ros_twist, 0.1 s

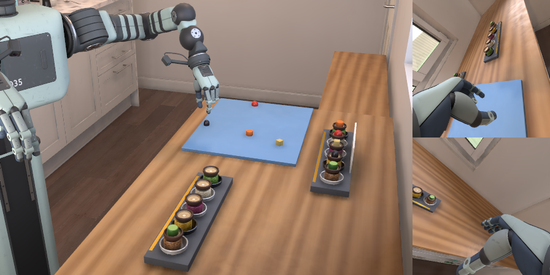R 510 -234 285, 0 0 -100, 100 0 0, 81, tips 13 -10 103, 18 89 104, 3 90 105, -11 90 102. L 335 404 103, 1 -1 -100, -95 32 -1, 21, tips 13 -16 105, 13 -63 105, 5 -36 62, -8 -34 55. Base. Camera 1221 -558 639, -61 66 -43, 74 67 0

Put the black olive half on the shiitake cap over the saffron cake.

right_twist: {linear: {x: 0.000, y: 0.000, z: 0.000}, angular: {x: 0.00, y: 0.00, z: 0.00}}
right_gripper: {position: 0.081}
right_thumb: {thumb_x: 0.000, thumb_y: 0.000, thumb_z: 0.000}
right_index: {index_x: 0.000, index_y: 0.000, index_z: 0.000}
right_middle: {middle_x: 0.000, middle_y: 0.000, middle_z: 0.000}
right_ring: {ring_x: 0.000, ring_y: 0.000, ring_z: 0.000}
left_twist: {linear: {x: -0.109, y: 0.147, z: -0.064}, angular: {x: 0.00, y: 0.00, z: 0.00}}
left_gripper: {position: 0.021}
left_thumb: {thumb_x: 0.000, thumb_y: 0.000, thumb_z: 0.000}
left_index: {index_x: 0.000, index_y: 0.000, index_z: 0.000}
left_middle: {middle_x: 0.000, middle_y: 0.000, middle_z: 0.000}
left_ring: {ring_x: 0.000, ring_y: 0.000, ring_z: 0.000}
cmd_vel: {linear: {x: 0.000, y: 0.000}, angular: {z: 0.00}}
